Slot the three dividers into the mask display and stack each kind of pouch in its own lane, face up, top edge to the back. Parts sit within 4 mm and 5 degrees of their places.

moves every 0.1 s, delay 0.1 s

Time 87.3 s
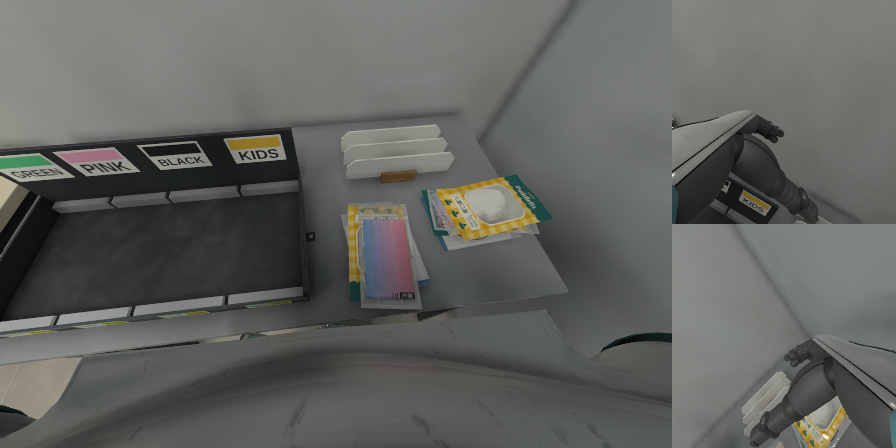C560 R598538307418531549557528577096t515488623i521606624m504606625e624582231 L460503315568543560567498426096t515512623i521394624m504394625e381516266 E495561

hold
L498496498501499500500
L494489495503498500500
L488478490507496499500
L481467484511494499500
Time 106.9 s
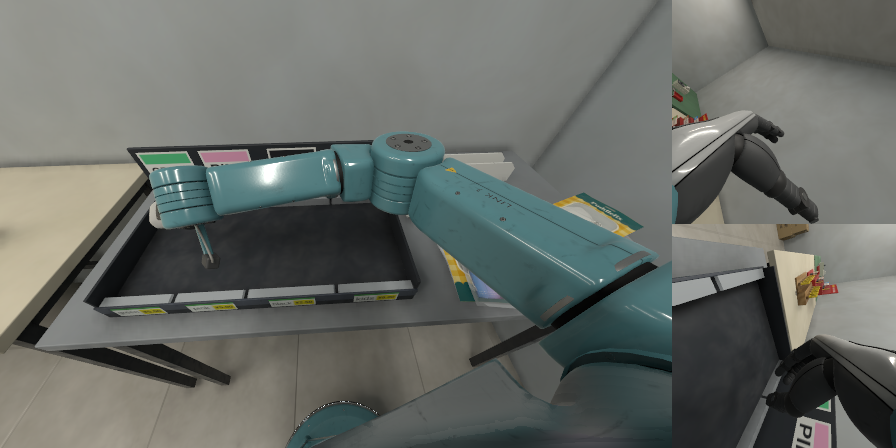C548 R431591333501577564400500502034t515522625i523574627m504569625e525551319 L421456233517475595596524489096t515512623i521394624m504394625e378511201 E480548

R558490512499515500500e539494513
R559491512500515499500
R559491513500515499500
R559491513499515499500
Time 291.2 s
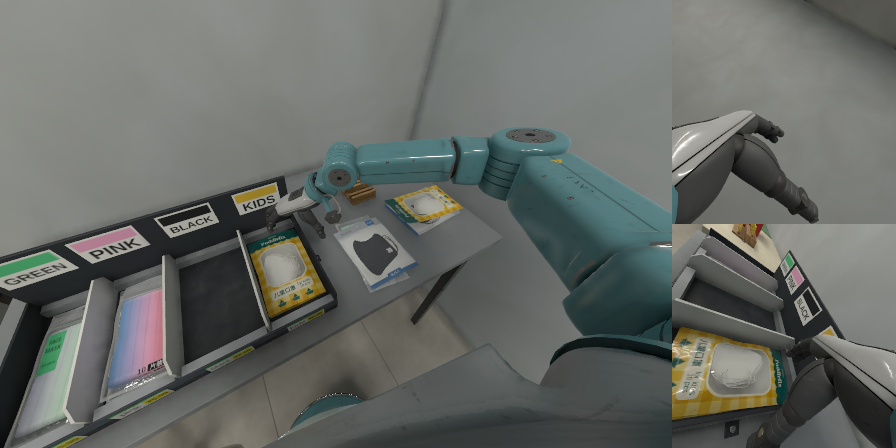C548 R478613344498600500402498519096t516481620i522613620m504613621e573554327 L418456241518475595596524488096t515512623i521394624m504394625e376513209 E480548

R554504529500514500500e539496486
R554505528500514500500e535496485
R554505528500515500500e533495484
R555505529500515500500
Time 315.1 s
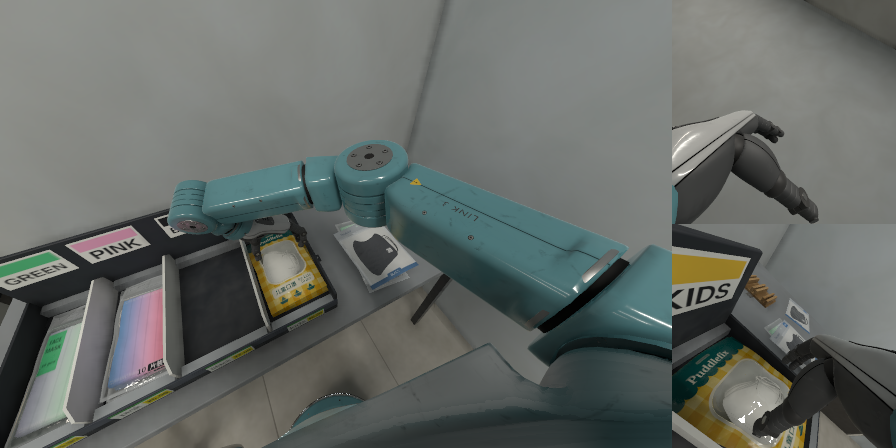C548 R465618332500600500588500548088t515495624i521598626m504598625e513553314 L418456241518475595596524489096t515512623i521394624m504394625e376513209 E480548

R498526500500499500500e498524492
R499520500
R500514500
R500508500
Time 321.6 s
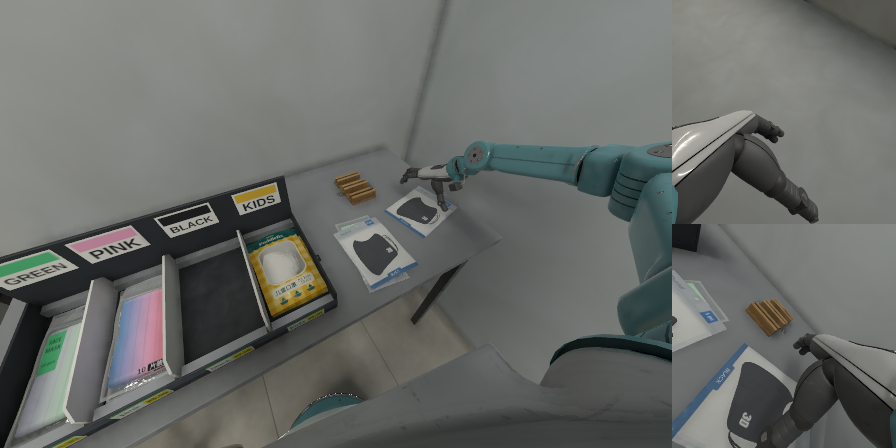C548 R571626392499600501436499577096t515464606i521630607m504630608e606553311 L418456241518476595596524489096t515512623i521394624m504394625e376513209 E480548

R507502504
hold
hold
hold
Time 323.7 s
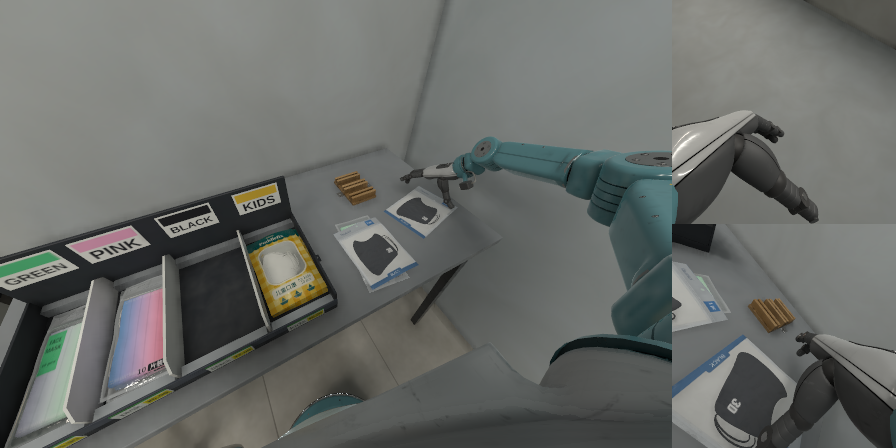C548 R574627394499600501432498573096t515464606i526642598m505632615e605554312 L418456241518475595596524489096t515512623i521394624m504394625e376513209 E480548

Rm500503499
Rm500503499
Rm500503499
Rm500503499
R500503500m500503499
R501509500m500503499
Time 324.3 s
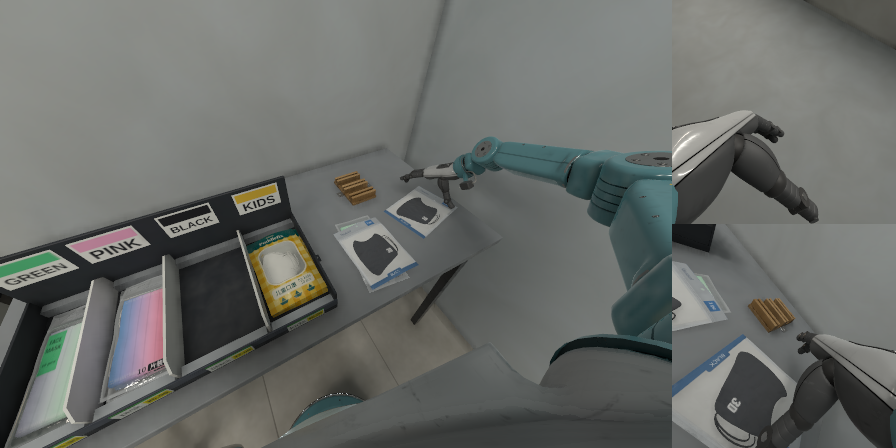C548 R574627394499600501432498573096t515464606i526643597m505638613e604554312 L418456241518475595596524489096t515512623i521394624m504394625e376513209 E480548

R501517499500501499500m500503499
R501525498m500503498
R501528498m500503498
R501524499m500503498
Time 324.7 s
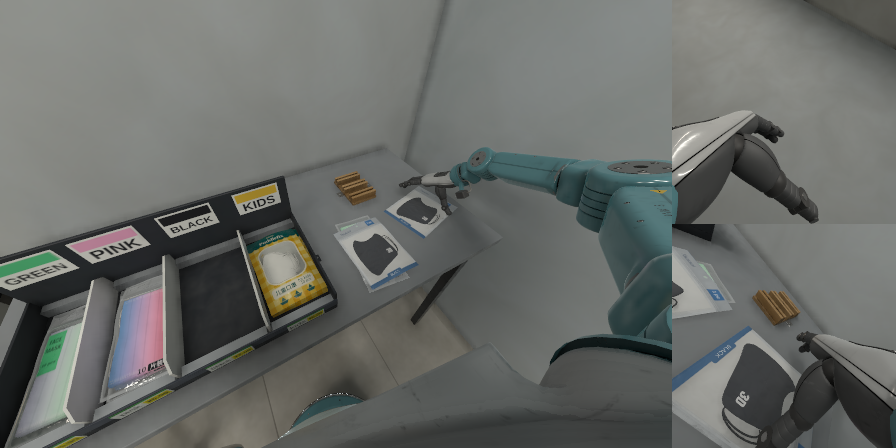C548 R575636393500600501433499574096t515464606i526643597m505641611e603557312 L418456241518475595596524489096t515512623i521394624m504394625e376513209 E480548

R501519500
R501515500m500502499
R500512500m500502499
R500508500m500502499
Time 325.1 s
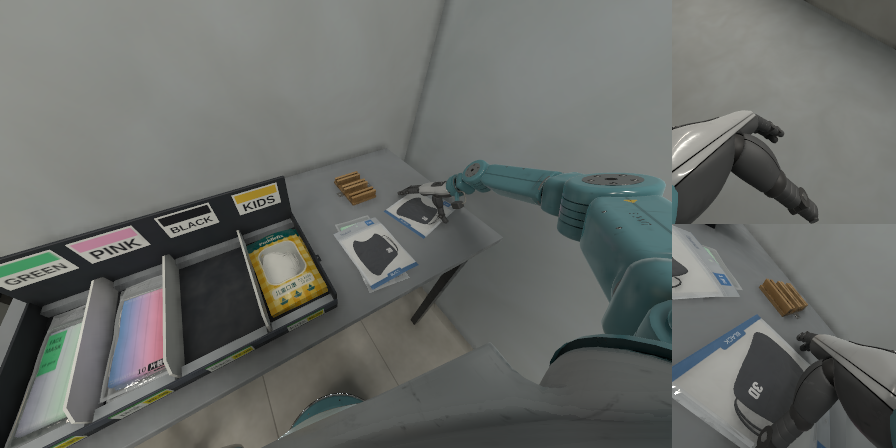C548 R575644393500600501433499574096t515464606i526643597m505645609e599564313 L418456241518475595596524489096t515512623i521394624m504394625e376513209 E480548

R500505500m500502499
Rm500502498
Rm500503498
R500500500499500500500
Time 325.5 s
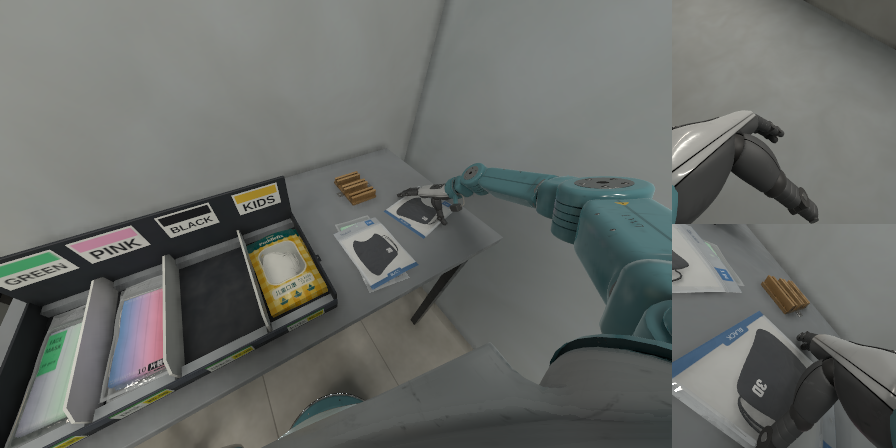C548 R575645393500600501433499574096t515463606i526643597m505648607e599565314 L418456241518475595596524489096t515512623i521394624m504394625e376513209 E480548

Rm500502499
hold
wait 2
R500501500
hold
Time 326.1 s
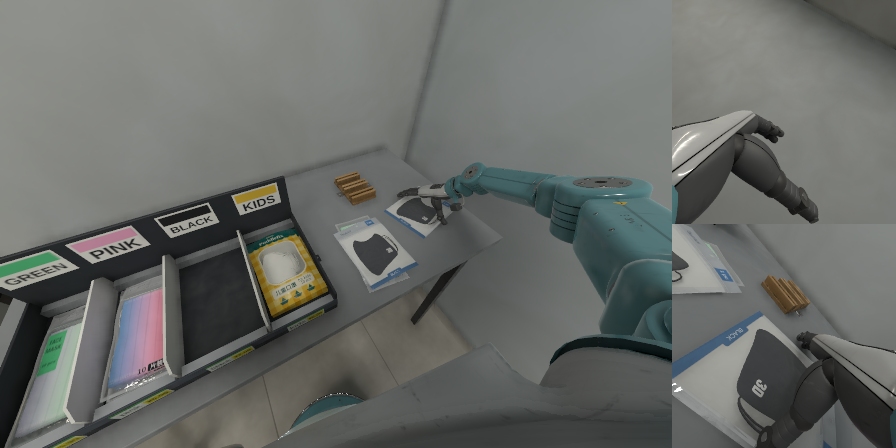C548 R575645393500600500433500574096t515463606i526643597m505650606e598565314 L418456241518475595596524489096t515512623i521394624m504394625e376513209 E480548

hold
hold
Rt500503503i495488511m500481505
Rt500501501i495486510m500480502
Rt500501501i496489507m499482501
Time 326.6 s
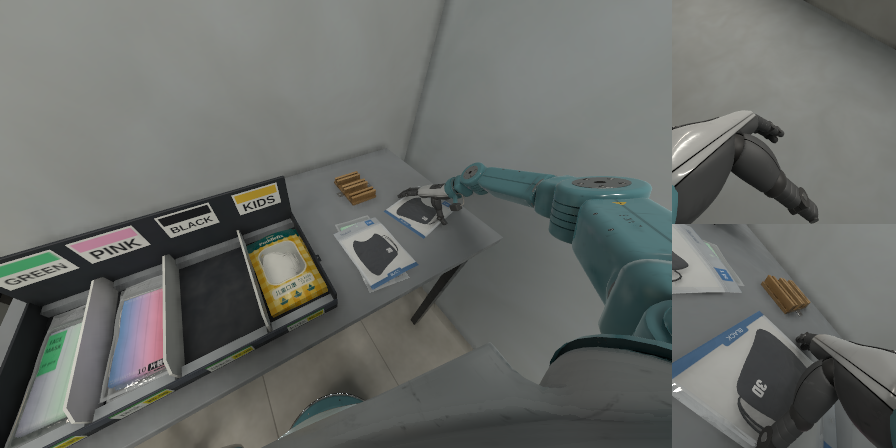C547 R575645393500600501433499574096t515464607i523634606m505636609e598565314 L418456241518475595596524489096t515512623i521394624m504394625e376513209 E480548

Rm499493497
Rm499496498
hold
Rt500502502i500498502m500498502
R500499500t500508507i500492507m500494508
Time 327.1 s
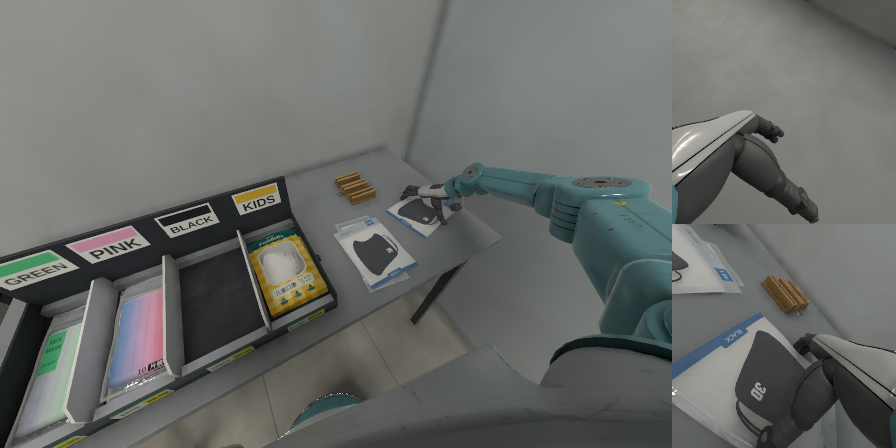C548 R575645393500600500433500574096t515464607i521630607m504628606e598565314 L418456241518475595596524489096t515512623i521394624m504394625e376513209 E480548

R500497500t500512510i500488510m501490512
R500497500501500500500t500511509i500487510
R501498499t500509506i500486509m500487509
R501499499500500501500t500508505i500493505m500487508
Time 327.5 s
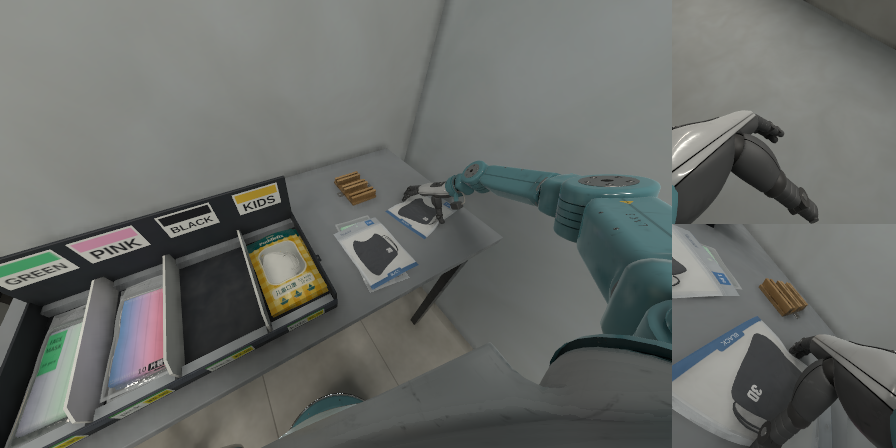C547 R575643393499600502433498574096t515473615i521618617m504621618e600564313 L418456241518475595596524489096t515512623i521394624m504394625e376513209 E480548

R501499499500500501500i500492504m500493504
R501499499t500506503m500492504
Rt500507503i500496502m500494502
R500500500499500499500t500504502m500496501
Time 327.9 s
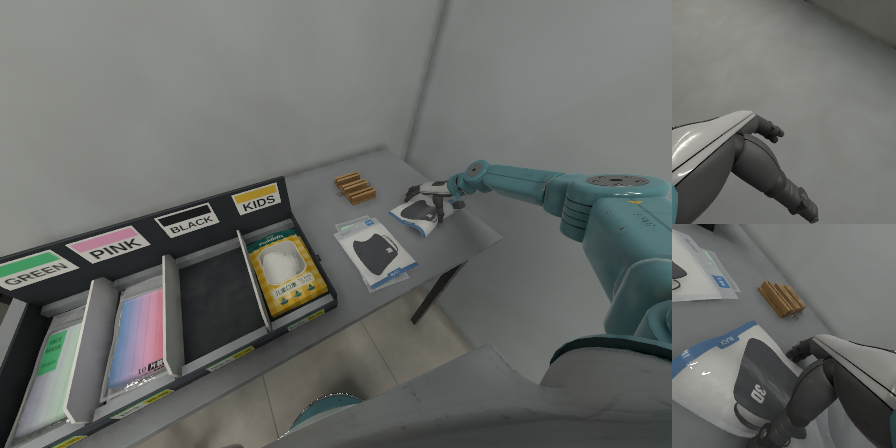C547 R575642393498600502433497574096t515479619i521611621m504614622e601563313 L418456241518475595596524489096t515512623i521394624m504394625e376513209 E480548

R500500500498500498500t500505501i500493503m500494502
Rt500511503i500488504m500491502
Rt500512503i499486505m500490503
Rt500507502i499490504m500494502
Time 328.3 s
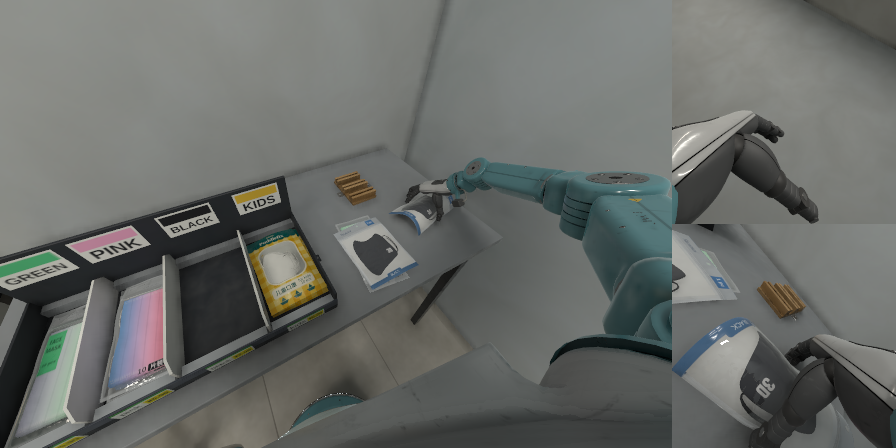C547 R575641393499600501433499574096t515487621i521606624m504607624e600563313 L418456241518475595596524489096t515512623i521394624m504394625e376513209 E480548

Rm500496502
Rt500500501m500497501
R501504499t500506502i500491502m500495500
R501503499t501510502i500489502m500495500
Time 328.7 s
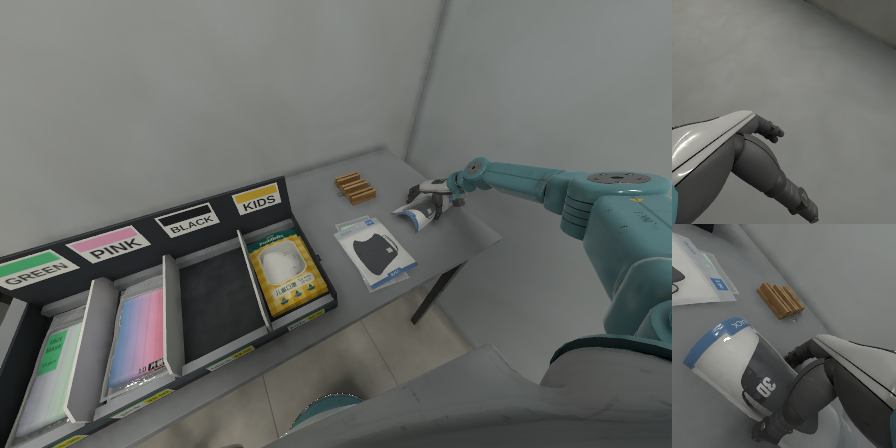C547 R575640394499600502433498574093t515493623i521600626m504601626e601562313 L418456241518475595596524489096t515512623i521394624m504394625e376513209 E480548

R501502498i500490502m500495500
Rt500513503i500487499m500490499
R502503499t500511503i500489498m500490499
Rt500510502i500490498
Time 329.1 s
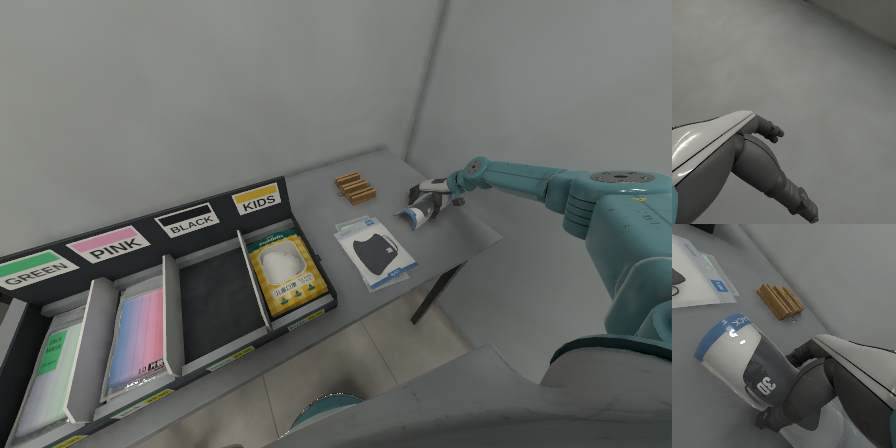C547 R575640393499600501433498574070t515505626i521586628m504592625e601562313 L418456241518475595596524489096t515512623i521394624m504394625e376513209 E480548

R501502500499500499500t500508500i500496498m500496500
Rt499510499i500495499m500494500
Rt499510498i500495499m500494500
R499501501t500509498i500495499m500494499
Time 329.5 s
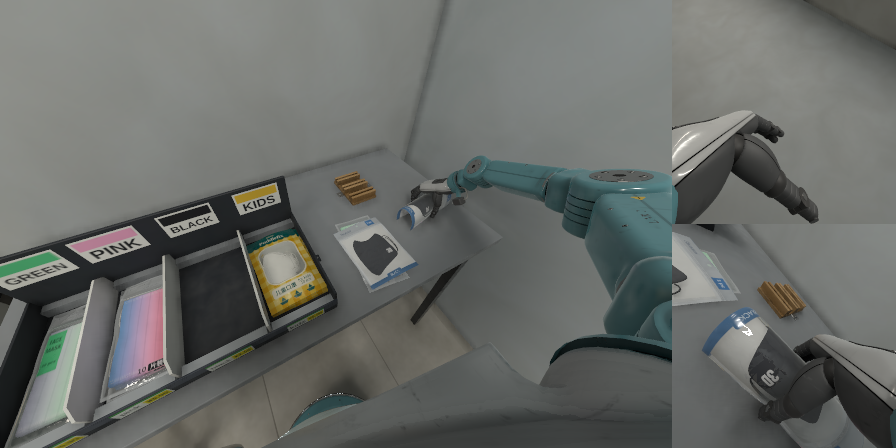C547 R575640393500600500433500574055t516511626i521578625m504585625e601562313 L418456241518475595596524489096t515512623i521394624m504394625e376513209 E480548

Rt500509498i500494499m500494500
R499501501500500500500t501513497i500488498m500488499
Rt500512497i500488498m500488499
Rt500511497i500489498m500489499
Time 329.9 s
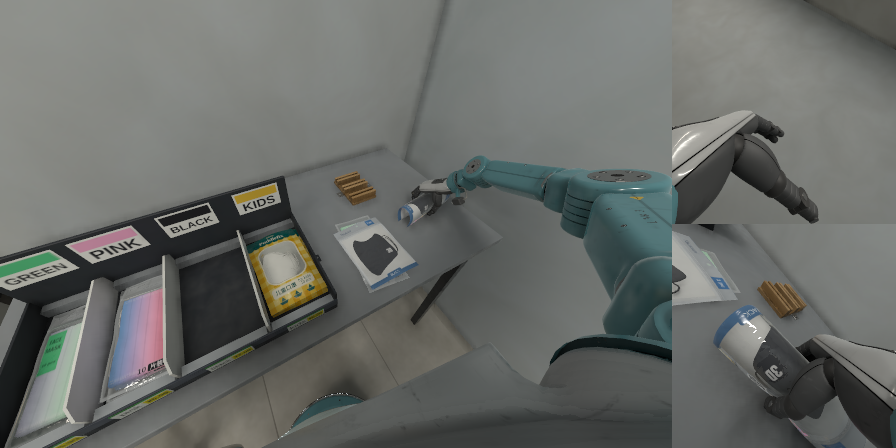C548 R575640393501600500433501574031t516524624i521567624m504574624e600562313 L418456241518475595596524489096t515512623i521394624m504394625e376513209 E480548

Rt500508498i500492499m500492499
Rt500506499i500494500m500494500
Rt500505499i500495500m500495500
Rt500505499i500495499m500495500
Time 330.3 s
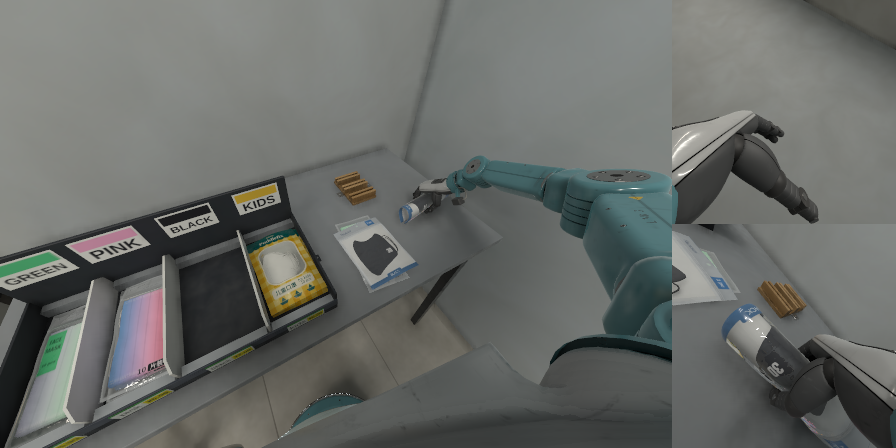C548 R575640393500600500433501574010t516535621i521557623m504563623e600562313 L418456241518475595596524489096t515512623i521394624m504394625e376513209 E480548

Rt500505499i500495499m500495500
Rt500505499i500495499m500495499
Rt500505500i500496500m500496500
Rt501505499i499495499m500496499
